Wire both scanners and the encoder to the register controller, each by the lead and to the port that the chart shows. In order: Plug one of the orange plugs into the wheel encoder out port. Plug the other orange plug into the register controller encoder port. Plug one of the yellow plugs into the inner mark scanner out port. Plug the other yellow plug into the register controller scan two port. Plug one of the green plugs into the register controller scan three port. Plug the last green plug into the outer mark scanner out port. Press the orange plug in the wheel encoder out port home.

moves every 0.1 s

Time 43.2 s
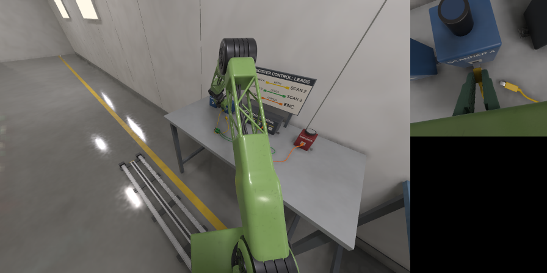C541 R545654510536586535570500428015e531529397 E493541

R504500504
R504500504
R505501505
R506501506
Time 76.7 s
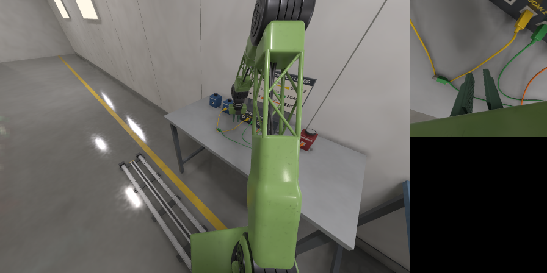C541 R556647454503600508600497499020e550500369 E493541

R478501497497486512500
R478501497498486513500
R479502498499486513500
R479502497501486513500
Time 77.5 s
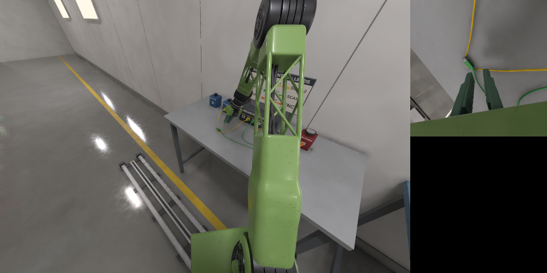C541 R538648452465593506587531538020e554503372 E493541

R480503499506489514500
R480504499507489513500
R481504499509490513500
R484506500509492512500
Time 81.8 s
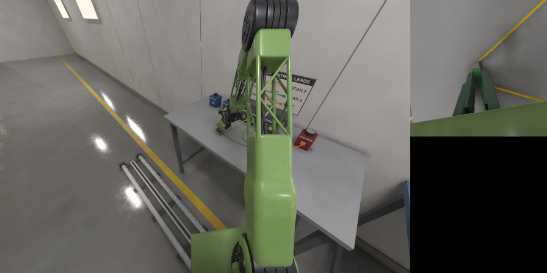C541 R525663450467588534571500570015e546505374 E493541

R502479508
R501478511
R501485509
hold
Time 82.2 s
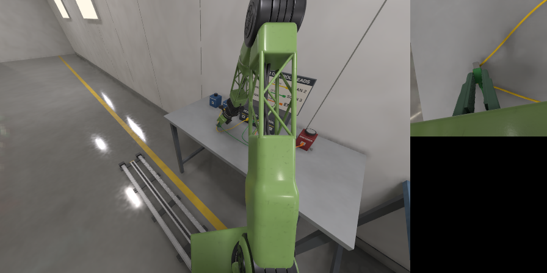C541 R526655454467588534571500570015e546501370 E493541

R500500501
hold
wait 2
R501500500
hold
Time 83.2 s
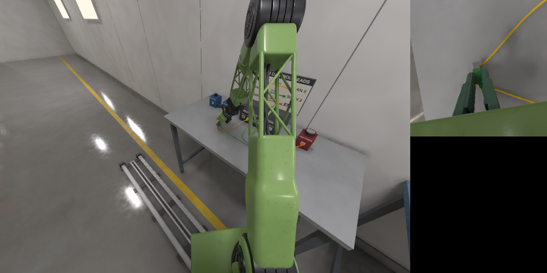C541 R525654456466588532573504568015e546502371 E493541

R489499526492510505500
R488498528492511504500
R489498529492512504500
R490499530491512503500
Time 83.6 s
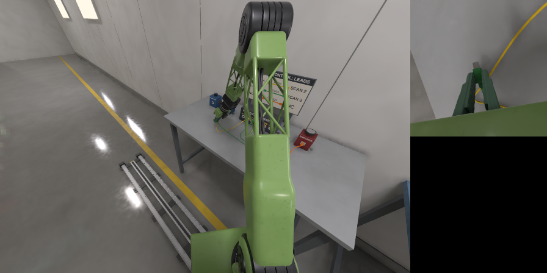C541 R520654468465590527583516554015e544507377 E493541

R489498530491513501500
R489498530491514499500
R490499530492515498500
R491499531493516497500
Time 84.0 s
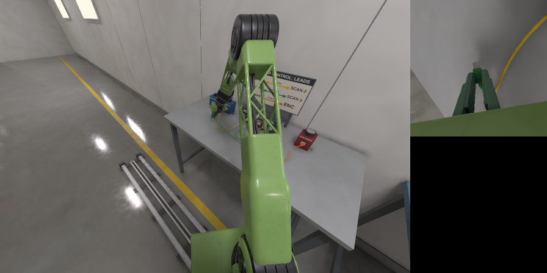C541 R516653481471593522592521533015e539513383 E493541

R491499532493516496500
R492499532495517495500
R494500530496517494500
R493500529497517493500
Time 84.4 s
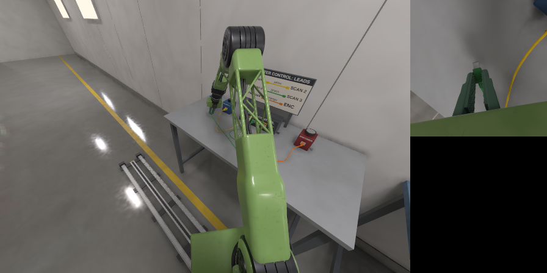C541 R513652494484597519598515509015e533520390 E493541

R495500529498517493500
R495500528500517493500
R496499526502517493500
R496500526503518493500
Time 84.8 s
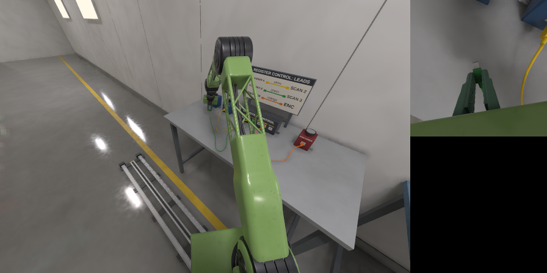C541 R512653506499598521599505483015e527528396 E493541

R497500526504517493500
R497500526504517493500
R499500525505517493500
R499500524507516493500
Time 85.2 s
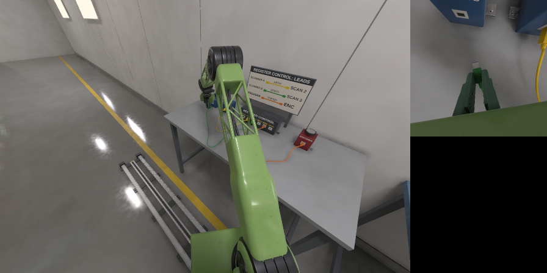C541 R511653517514596525591497459015e520535401 E493541

R499500524508516494500
R500500524508516494500
R502502524509516494500
R502501523510515495500
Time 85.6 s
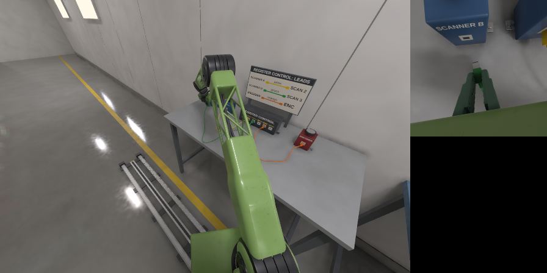C541 R511653527529590532579496439015e515543405 E493541

R503502523510514496500
R506504522508510497500
R506506518505506498500
R505504510
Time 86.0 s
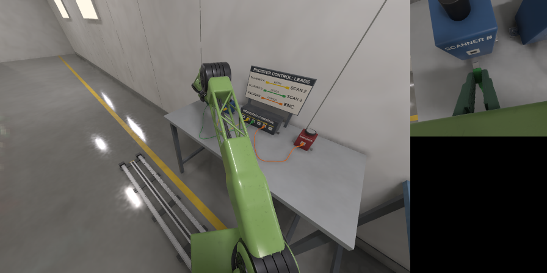C541 R513654535537586536570500429015e512552410 E493541

hold
hold
hold
R500500500
R502500502
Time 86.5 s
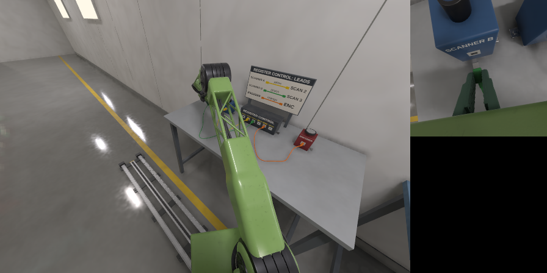C541 R514654536537586536570500429015e513552410 E493541

R504500503499500501500
R505500503
R504499503499500501500
R503499504
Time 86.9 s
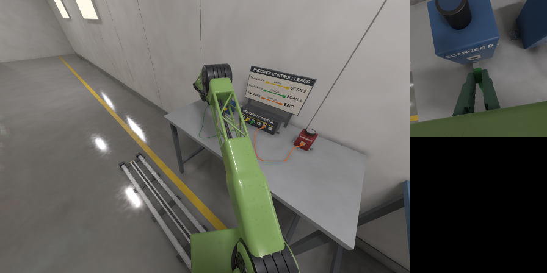C541 R516654537536587535570500429015e514554411 E493541

R504500505
R504500504
R504500504
R504500504
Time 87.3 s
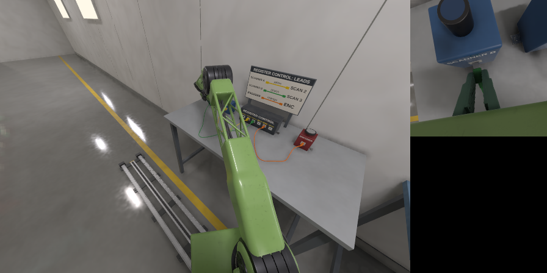C541 R517654539535587535570500429015e515555412 E493541

R505500504
R505500504
R505500505
R506500506
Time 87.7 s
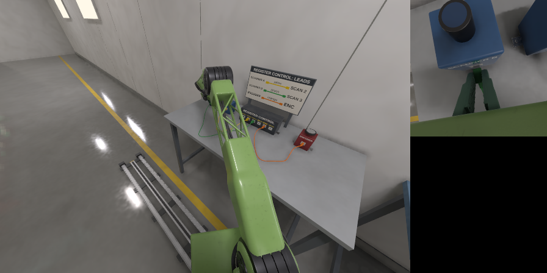C541 R519654540535587534570499429015e516556413 E493541

R506500506
R507500507
R508500508
R508500508
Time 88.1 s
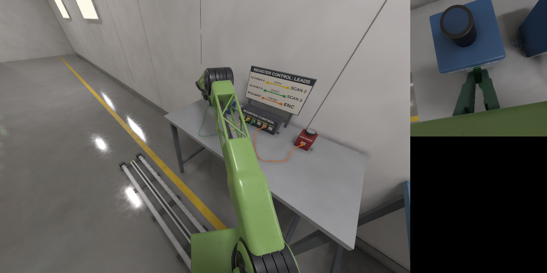C541 R520654541535588533570499429015e517558414 E493541

R500500500501500500500
hold
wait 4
R500500500500500500500
hold
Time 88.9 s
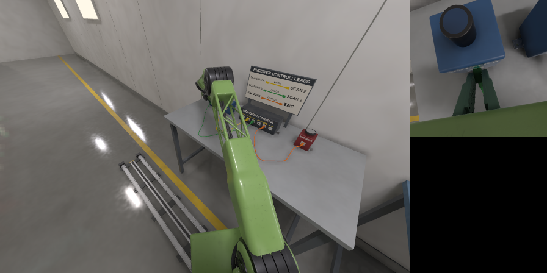C541 R519654541535587534570500429015e517557413 E493541

hold
hold
R500500500500500500512
hold
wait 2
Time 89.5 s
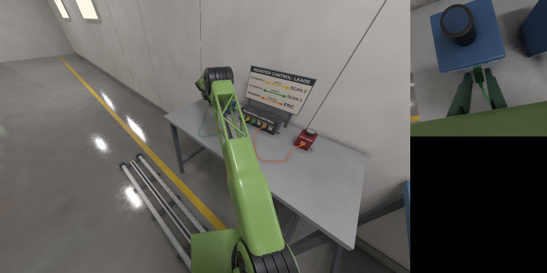C541 R519654541535587534570500429027e517557413 E493541

R499498499
R494489493500500499500
R488479487
R482470481
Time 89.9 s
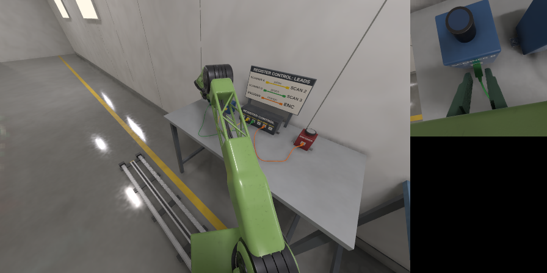C541 R517650538535587535570500429027e515553411 E493541

R478467478500500500533
R475465476
R475466475
R476467475
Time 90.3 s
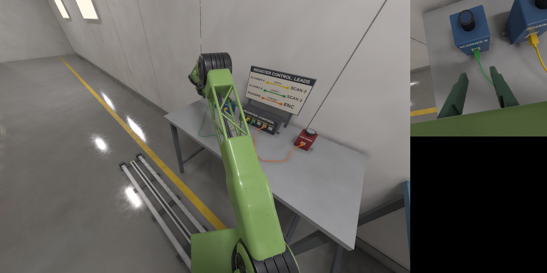C541 R507636529535587535570500429053e510540402 E493541

R476468476
R481475481
R487484487
R494494494
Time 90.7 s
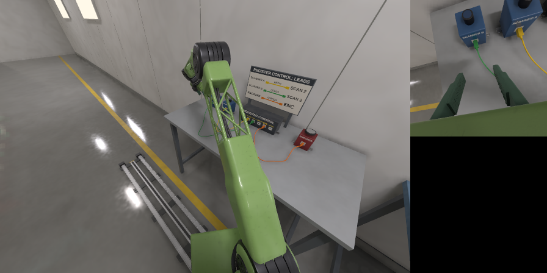C541 R498625520535587535570500429060e506531394 E493541

hold
R500500500
hold
hold
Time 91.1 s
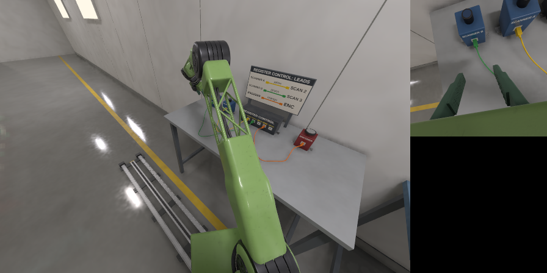C541 R498624520535587535570500429060e506530394 E493541

hold
B498498499
B492493499
B483487499
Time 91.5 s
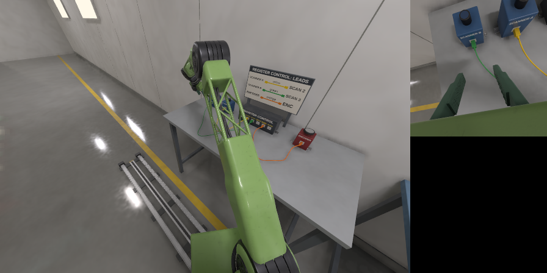C541 R498625520536587534570499429060e505530394 E493541

B475480498
B468474498
B461469497
B455464497
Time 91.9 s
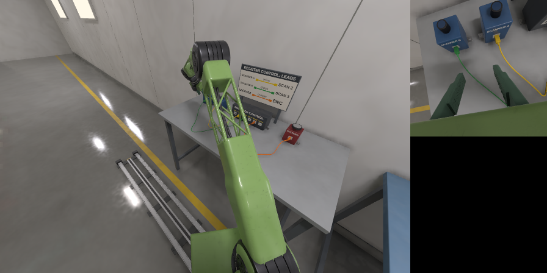C541 R498624520536587535570499429060e504531396 E493541

B451461496
B448458496
B447457496
B447457496
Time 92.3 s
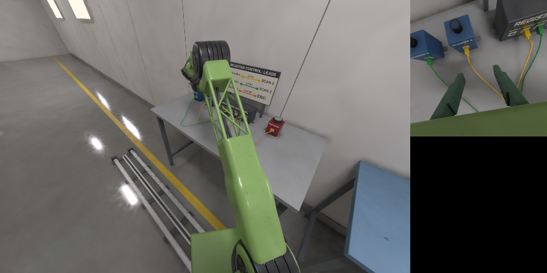C541 R498624520535587535570500429060e503531396 E493541

B448457496
B450459497
B454462497
B460466497
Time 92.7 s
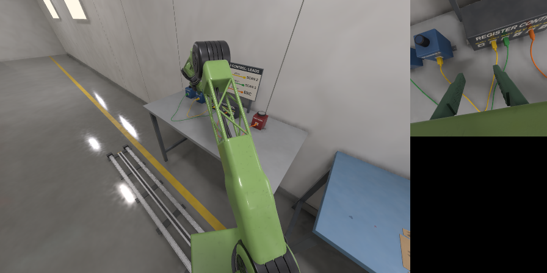C541 R498624520535587535570500429060e504530395 E493541

B466471497
B472477498
B480483499
B489490499
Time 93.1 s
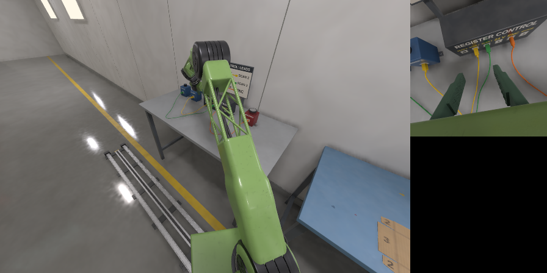C541 R498624520535587535570500429060e505530394 E493541

hold
hold
hold
hold
hold
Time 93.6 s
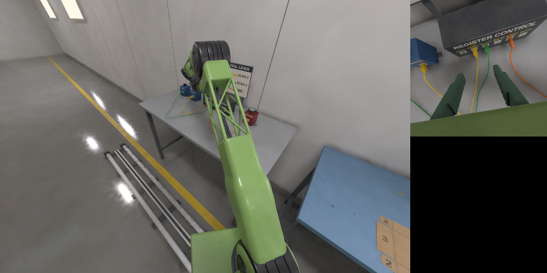C541 R498624520535587535570500429060e506530394 E493541

hold
R511502492500500500467
R524504483
R535504475
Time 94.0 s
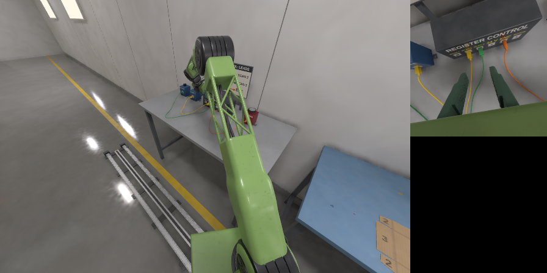C541 R503625516535587535570500429045e509527391 E493541

R539506471500499500500
R541507469
R543506469
R542508470
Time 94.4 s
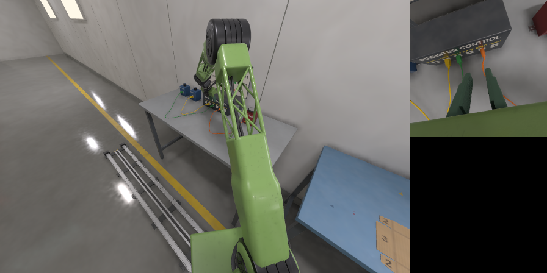C541 R522629502535587536571500430027e519516383 E493541

R543507469
R543507470500499500500
R543508470
R542509470
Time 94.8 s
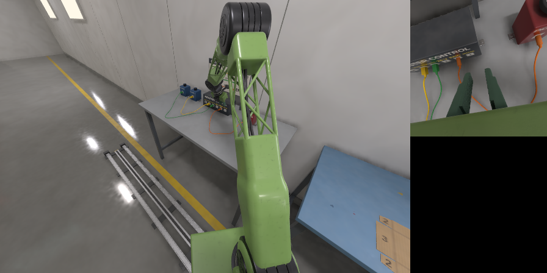C541 R540632489535587536572500430027e529507376 E493541

R542509470
R543509470
R543510471
R543511472499499500500
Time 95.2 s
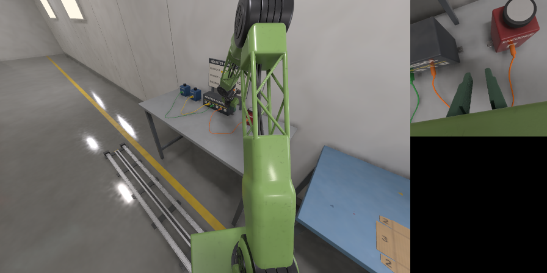C541 R556636478535587536572500430027e539502371 E493541

R543512472
R543513473
R541514476
R533515484500500500500
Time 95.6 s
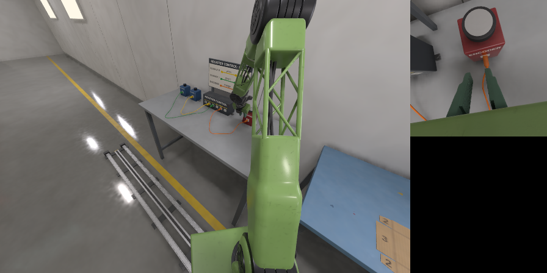C541 R576642465534587536573500431027e549499368 E493541

R522514492
R510509497
R504503499
hold
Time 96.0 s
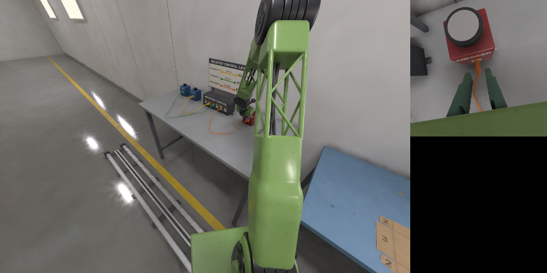C541 R580645464534587536573500431027e553500369 E493541

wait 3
R499500500
R499499500
hold
hold
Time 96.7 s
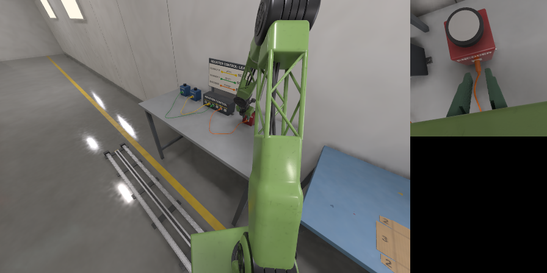C541 R580645464534587536573500431027e553500369 E493541

hold
R503509504
R506517508
R507520509
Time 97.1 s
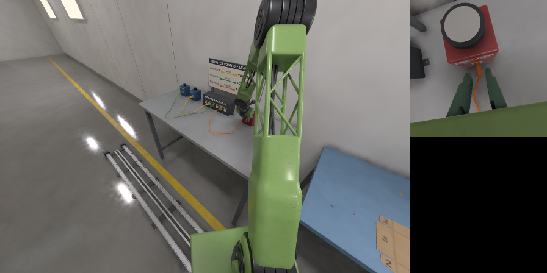C541 R582649466534587536573500431027e553503371 E493541

R505515506
R504510504
R503508503
R502504502
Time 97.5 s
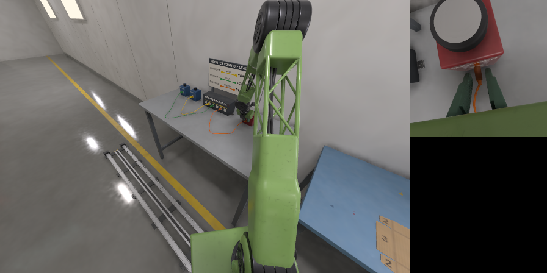C541 R583654468534587536573500431027e555506376 E493541

R502502501
hold
R500500500
hold
R500500500500500499473
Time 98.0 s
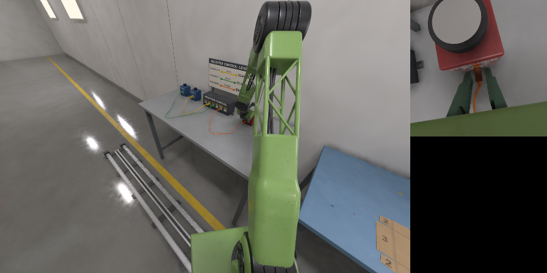C541 R583654468534587536573500431027e555507376 E493541

hold
hold
hold
hold
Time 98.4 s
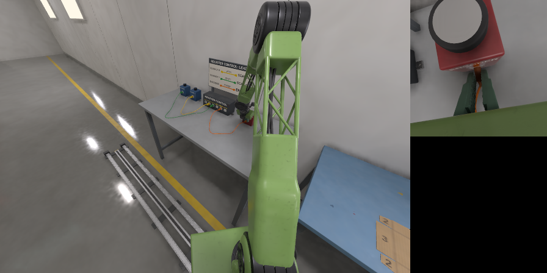C541 R583654468535586536573499431013e555507376 E493541

hold
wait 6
R502500500
R503500502
R505500504
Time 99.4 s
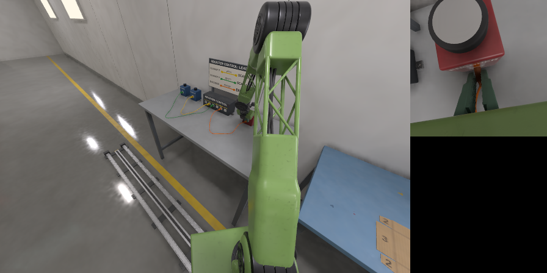C541 R584654468535587536573499431012e555507376 E493541

R506500506501500500500
R500500500500500500500
hold
hold
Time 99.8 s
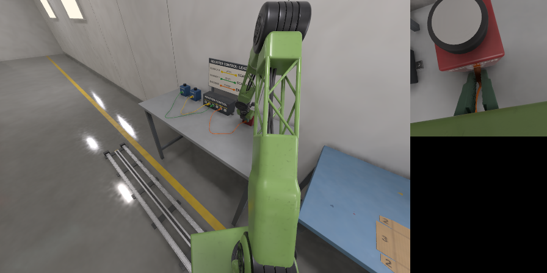C541 R584654468534587536573499431012e555507376 E493541

hold
hold
hold
R501499500501500500500
hold
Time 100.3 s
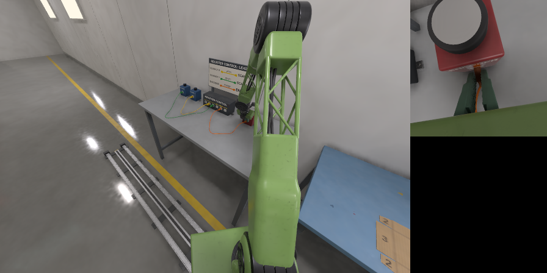C541 R584654468534587536573500432012e555507376 E493541

R500499499
hold
hold
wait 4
R499499498
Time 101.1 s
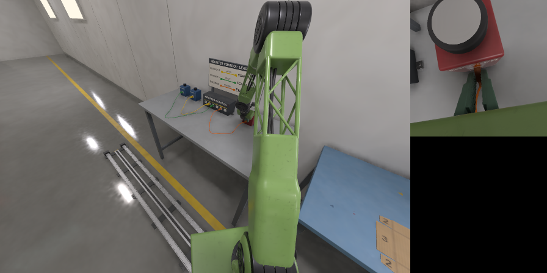C541 R584654468534587536573500432012e555507376 E493541

hold
hold
hold
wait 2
R500499499
